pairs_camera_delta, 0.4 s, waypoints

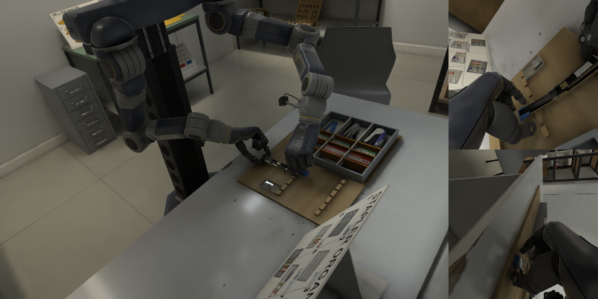R 124 23 963, 67 74 3, 63 -59 50, 20, tips 14 22 124, 15 71 126, 6 44 74, -10 40 66, -22 39 60. L 222 58 869, 28 82 49, 68 -53 50, 20, tips 15 -22 125, 15 -71 125, 6 -43 74, -10 -40 66, -22 -39 59. Base. Camera 1397, -16 -78 -61

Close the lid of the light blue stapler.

R: position x=+0 y=+1 z=+1 rotation rx=+0.0 ry=-0.1 rz=+0.1 grip=-7 thumb thumb_x=+1 thumb_y=+5 thumb_z=+1 index index_x=+0 index_y=-7 index_z=+0 middle middle_x=+0 middle_y=+0 middle_z=+0 ring ring_x=+0 ring_y=+0 ring_z=-1 little little_x=+0 little_y=+0 little_z=+0 | L: position x=+0 y=+0 z=+0 grip=-9 thumb thumb_x=+0 thumb_y=-6 thumb_z=+0 index index_x=+0 index_y=+5 index_z=+0 middle middle_x=+0 middle_y=+1 middle_z=+0 ring ring_x=+0 ring_y=+0 ring_z=+0 little little_x=+0 little_y=+0 little_z=+0 | base forward=+0 left=+0 turn_left=+0.0
